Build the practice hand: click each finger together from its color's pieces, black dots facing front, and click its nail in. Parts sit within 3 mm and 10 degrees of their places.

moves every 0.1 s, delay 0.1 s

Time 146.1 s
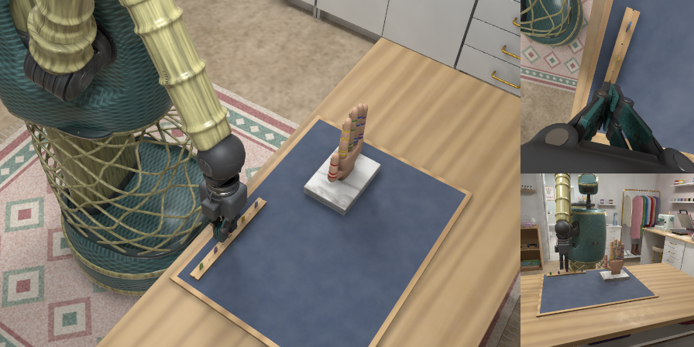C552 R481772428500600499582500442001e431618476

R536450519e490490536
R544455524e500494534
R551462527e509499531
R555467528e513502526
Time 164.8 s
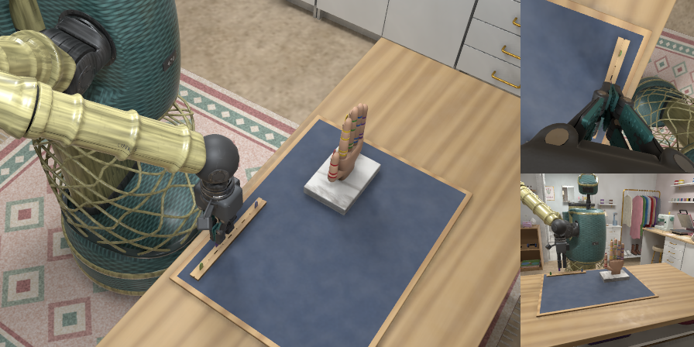C552 R480769426501600501418500557001e377650412

R537451530e525478520
R541455532e531478522
R543458534e534480523
R545460535e536481523
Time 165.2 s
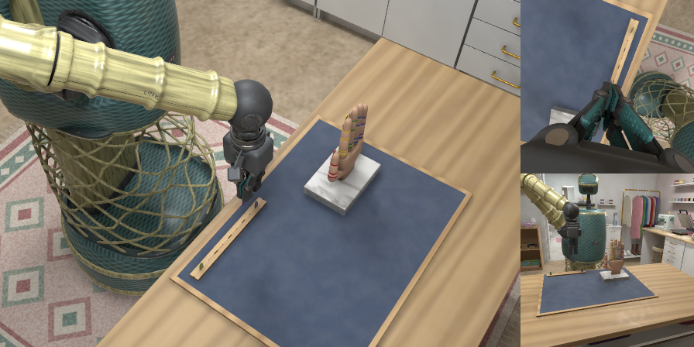C552 R495747438501600501418500557001e387640421

R546462536500500500500e539482524
R547463537e540484526
R548466538e540487527
R550468538e542489528
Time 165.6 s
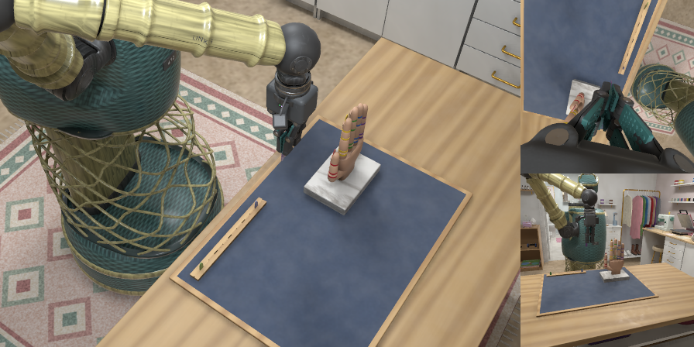C552 R515729453500600501418500557001e403632433

R550470539e543491529
R551475540e545494530
R551481540e546497530
R546494536e544501526
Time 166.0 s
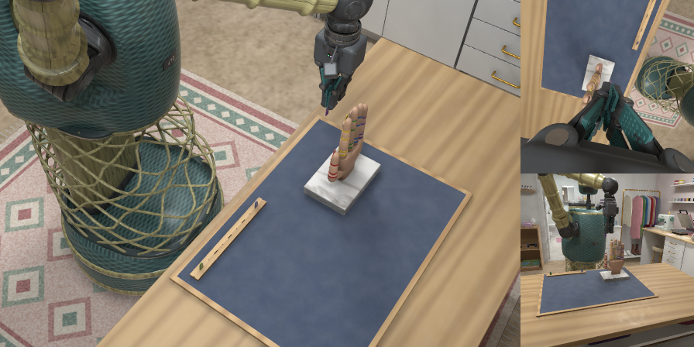C552 R534717468500600501418499557001e423628446

R539508530
R525520518
R512525508
R503521502
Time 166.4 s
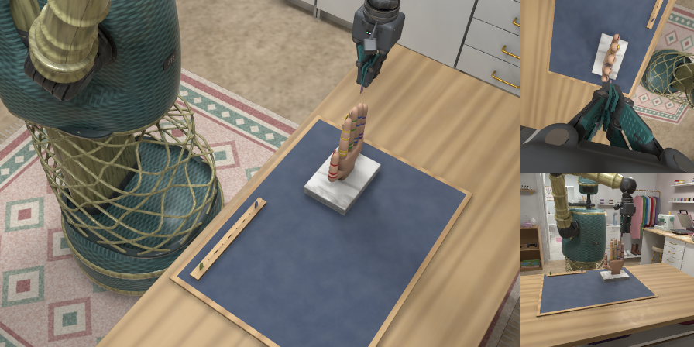C552 R553717483500600501418499557001e440629456

R500515500
R500509500
R500505500
hold
